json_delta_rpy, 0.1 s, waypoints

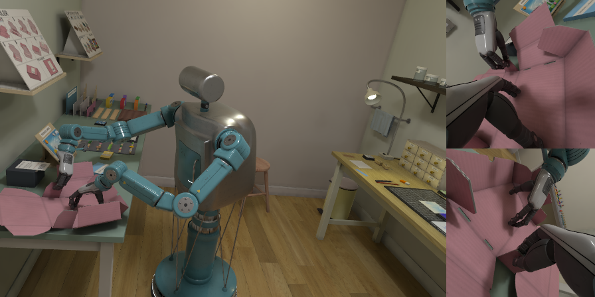R 674 -104 863, 38 -14 -91, 5 99 -13, 0, tips 14 41 124, 21 54 126, 5 54 125. L 589 25 815, 3 -1 -100, -71 70 -3, 96, tips 15 12 122, 21 -105 124, 4 -106 125. Base. Camera 912 1225 1570, -57 -74 -34, -81 56 16

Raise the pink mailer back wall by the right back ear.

{"right": {"position": {"x": -14.2, "y": 5.0, "z": -5.7}, "rotation": {"roll": -2.3, "pitch": -8.4, "yaw": -1.3}, "grip": 0.01, "thumb": {"thumb_x": 2.8, "thumb_y": 16.5, "thumb_z": -6.3}, "index": {"index_x": -0.5, "index_y": -10.8, "index_z": -4.1}, "middle": {"middle_x": 0.1, "middle_y": -4.0, "middle_z": -1.3}}, "left": {"position": {"x": -2.2, "y": 1.7, "z": -14.0}, "rotation": {"roll": 0.1, "pitch": 1.3, "yaw": -0.8}, "grip": 0.92, "thumb": {"thumb_x": -0.6, "thumb_y": -4.5, "thumb_z": 1.0}, "index": {"index_x": 0.0, "index_y": -0.1, "index_z": 0.0}, "middle": {"middle_x": 0.6, "middle_y": 0.0, "middle_z": 1.0}}, "base": {"forward": -0.3, "left": 0.6, "turn_left": -0.1}}
